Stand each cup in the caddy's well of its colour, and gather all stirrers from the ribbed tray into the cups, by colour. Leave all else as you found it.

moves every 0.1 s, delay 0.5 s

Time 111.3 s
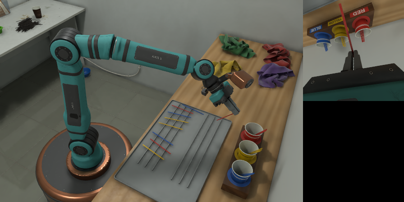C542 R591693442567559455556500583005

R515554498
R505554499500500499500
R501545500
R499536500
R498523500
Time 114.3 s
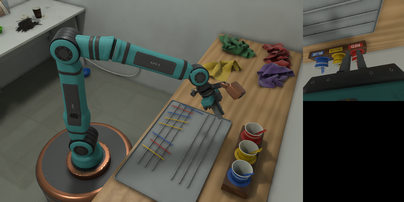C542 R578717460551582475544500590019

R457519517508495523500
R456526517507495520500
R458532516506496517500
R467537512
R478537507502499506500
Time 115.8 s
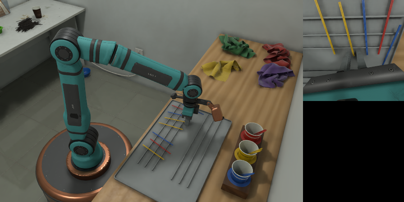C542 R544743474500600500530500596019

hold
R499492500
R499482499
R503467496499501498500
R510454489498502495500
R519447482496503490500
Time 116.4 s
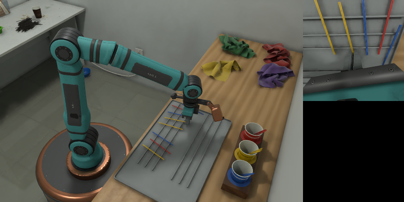C542 R544743474500600500530500596005

R526448475494505484500
R530453472492506480500
R532459470491508478500
R533464468491508477500
R534466467490508477500
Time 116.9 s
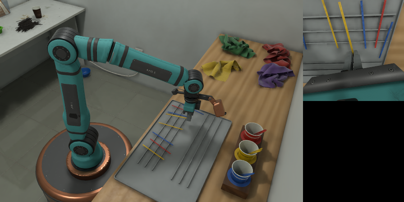C542 R546733472503600499531500595005

R535468466489508477500
R535470466489508477500
R535471466488507478500
R535471465488507478500
R535471464487508478500
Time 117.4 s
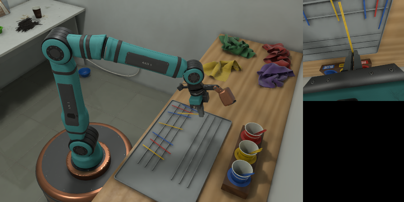C542 R559716460529595487540500592005

R535472463487508478500
R535472464486508478500
R534472464485508479500
R536473463485508479500
R538474461485507480500
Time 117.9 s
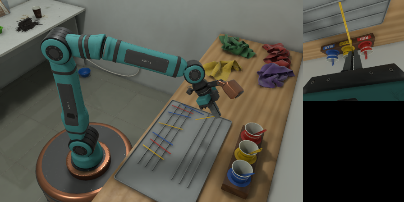C542 R573704446553579469549500587005

R541479458486506482500
R545487454489505486500
R542504456492504490500
R534528465
R521545478
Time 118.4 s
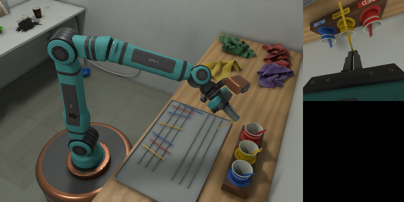C542 R590692430569550448560500580005

R510552490
R502546497
R499537499
R498525500
R499514500
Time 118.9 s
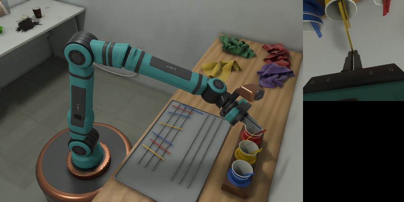C542 R605694415572535440564500577005

hold
hold
hold
R497498501500500500514
R495496503
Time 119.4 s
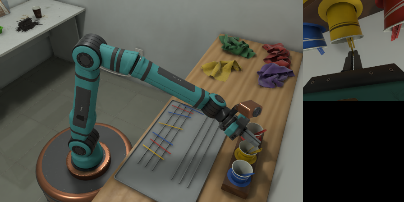C542 R606711413572534439564500577005

R489493508
R482489514
R470489523502499502500
R460491530505498506500
R455496532509496510500
R456502531512495514500
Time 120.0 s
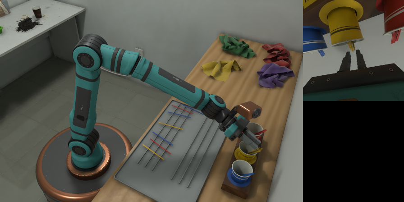C542 R606711413572534439564500576019

R460506529514494517500
R462509529514494519500
R463510529514494519500
R463511529514494520500
R463512528514494520500
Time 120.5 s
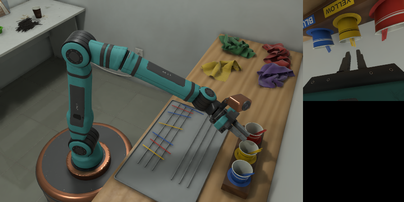C542 R594708422571540442563500578019

R462513528514493520500
R462513528514493520500
R461513528513493521500
R461512527513494521500
R461513527512494521500
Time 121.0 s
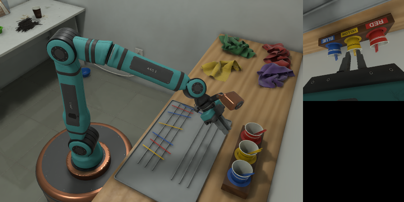C542 R579712433561566457557501582019

R461514526512494521500
R461515526511494522500
R460516525511494522500
R460519525510494522500
R459525525509495520500
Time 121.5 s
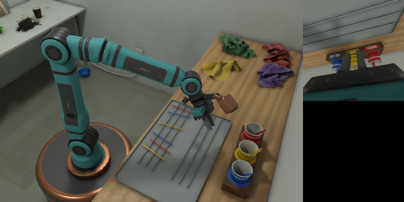C542 R564718444542587476549500587019

R460532525507496517500
R468537520505498512500
R479538513
R489534506
R495526502
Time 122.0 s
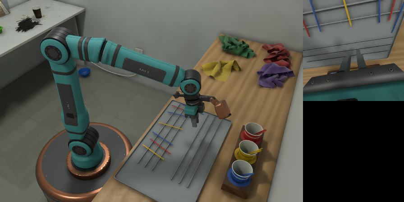C542 R547725456513599494540500592019

R498515500
R499507500
hold
hold
hold
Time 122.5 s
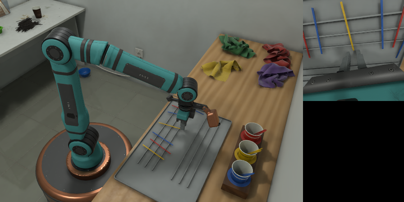C542 R537739462500600500538500593019

R499499500500500500488
hold
hold
hold
R499497500
R499489499
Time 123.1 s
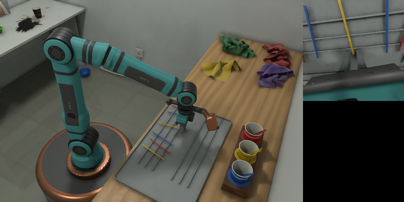C542 R537743462500600500538500593019

R501477498500500499500
R510463492499500497500
R520454485497501493500
R530451478495503488500
R536453474492505483500
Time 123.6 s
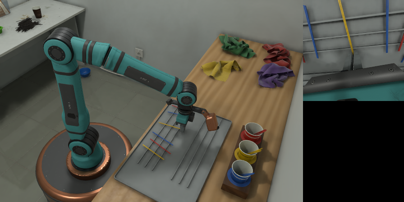C542 R537743462500600500538500593005

R538457472490506480500
R538460472489506478500
R538462472489506477500
R537464471488506477500
R538464471488506477500
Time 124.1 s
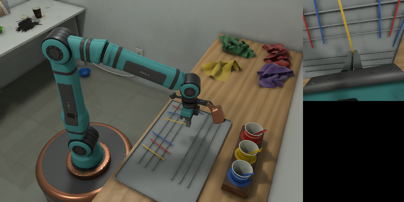C542 R544728457508600497539500592005

R538464471487506478500
R538465471487506478500
R538465471486506478500
R538465470486506478500
R537464470486506479500
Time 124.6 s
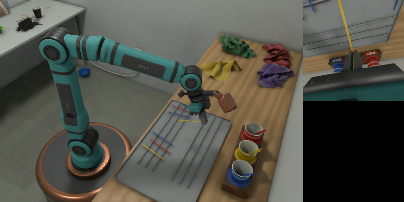C542 R560713446536591481547500588005

R537464470485506479500
R537465470485507479500
R540467468485506479500
R544470466485506480500
R547483464487504484500
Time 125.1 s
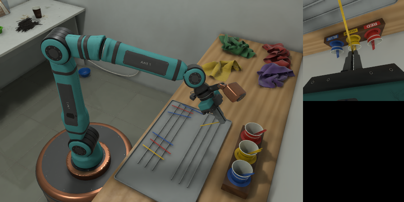C542 R576699434558572462555500584005

R549500463490503488500
R539525471494502493500
R525546481497501496500
R511554491
R503553497
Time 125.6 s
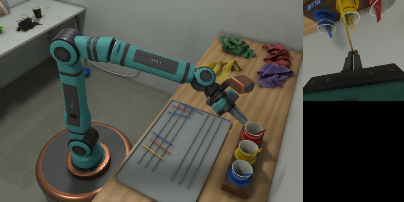C542 R592685420570544444562500578005

R500544499
R499534500
R499520500
hold
hold
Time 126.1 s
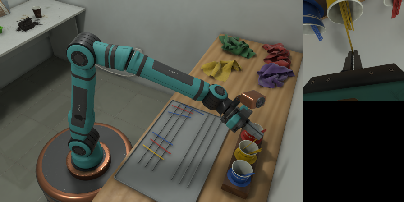C542 R605698411572534440564500577005

hold
hold
R497498501500500500514
R494496503
R488493506
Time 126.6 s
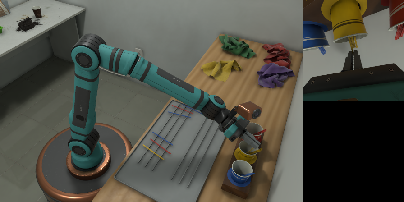C542 R605710411572534440564500577005

R481489510
R466489514502500502500
R453491516504501505500
R446496515508501509500
R446502513511501513500
R449507511514501516500
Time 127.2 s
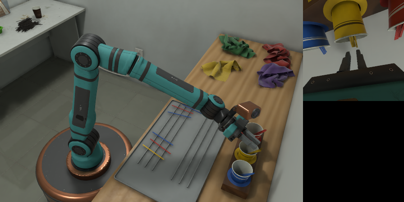C542 R604709412572534440564500577019

R451510510515501518500
R451512509516501518500
R451513509517501518500
R451513508517501518500
R451514508517501519500
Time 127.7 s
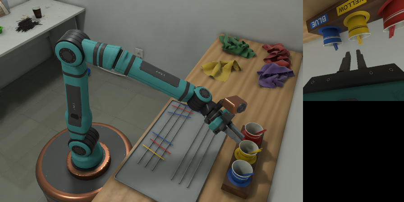C542 R587707417568544442565500576019

R451514508517501519500
R452514509517501519500
R451513508517501518500
R451513508517501518500
R451514508517501518500
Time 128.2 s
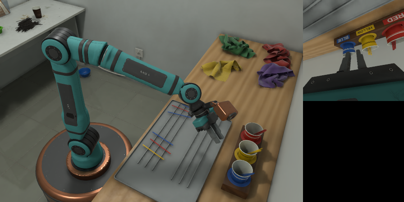C542 R568712420553570453566500575019

R451515508517501518500
R451518507517502518500
R450520507516502518500
R450527507514502516500
R452533506512501514500
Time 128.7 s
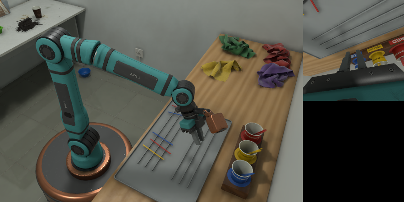C542 R548718423532590472567500574019

R462538504
R475539503504500505500
R487534502
R494526501
R498516500
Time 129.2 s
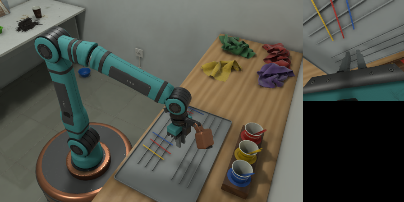C542 R529726426508599493568499573019

R499508500
hold
hold
hold
R499498500500500500488
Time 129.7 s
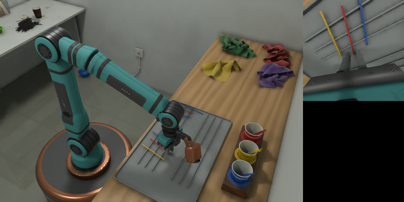C542 R519741427500600500569500573019

hold
hold
hold
hold
R500490501
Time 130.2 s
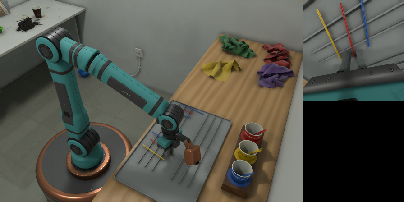C542 R519743427500600500569500573019

R501478501
R508463501498500498500
R518451502496500496500
R532447503492499492500
R543448503489498488500
R551453504486497484500
R554459504484497482500
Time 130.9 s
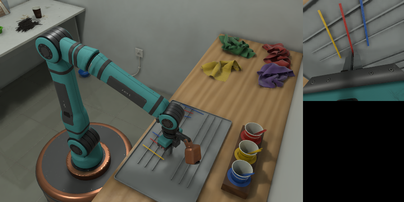C542 R519741427500600500569500573005

R556463505483497481500
R558466505483497480500
R559469505483497480500
R560470505483496479500
R560472505483496479500
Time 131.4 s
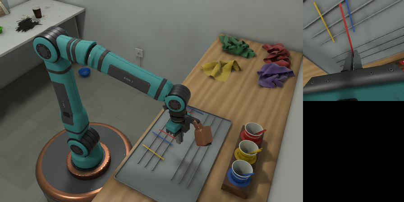C542 R532722428512599489567500574005

R560471505484496479500
R560471506484497479500
R559471506484497479500
R560472507484496479500
R560472507484496479500
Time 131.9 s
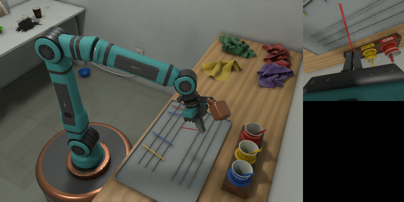C542 R558707430540585466564500577005

R562473508485496479500
R565476509486497480500
R569483510488497483500
R570494510491498488500
R559516509495498492500
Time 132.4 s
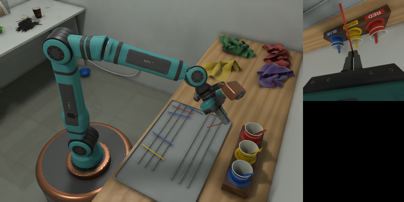C542 R582696432563561452561500580005

R543537506
R523550503
R510551502
R502544501
R499534501
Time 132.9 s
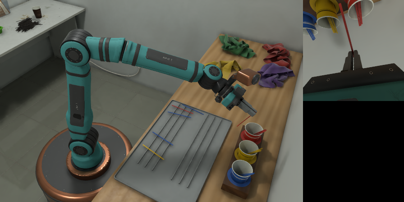C542 R606689436575538446558500581005

R499522500
R499511500
hold
hold
hold
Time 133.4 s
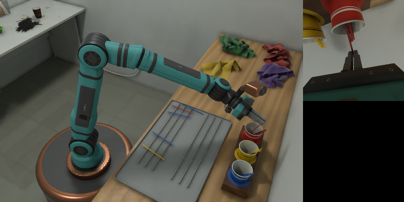C542 R618707438577534446557500582005

R497498501500500500514
R494496502
R487492505
R479488508
R464488510501500502500
R451491510504501506500
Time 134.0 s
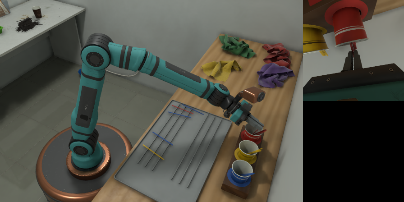C542 R618712438577534446557500582005

R441496507507501511500
R438501504511502515500
R441506501513502518500
R444510500515502519500
R446511499515502520500
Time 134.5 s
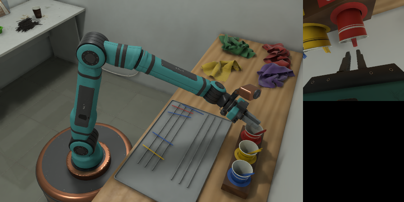C542 R613710440577534446557500582019

R447513499515502520500
R447512498515502520500
R447513499516502520500
R446512499516502520500
R446512499516502520500
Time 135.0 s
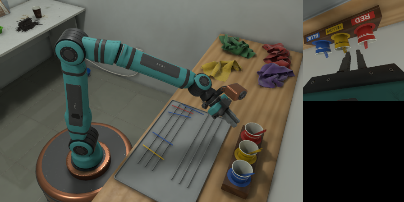C542 R589710441567555451559500581019

R446512500516502520500
R446512499516502520500
R446514499516502519500
R446515499516502519500
R445517499516502519500
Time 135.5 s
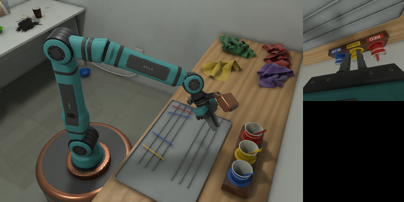C542 R568716440547580464561500579019

R444520498515502519500
R445526498513502516500
R449532497510502513500
R461537498
R476538498
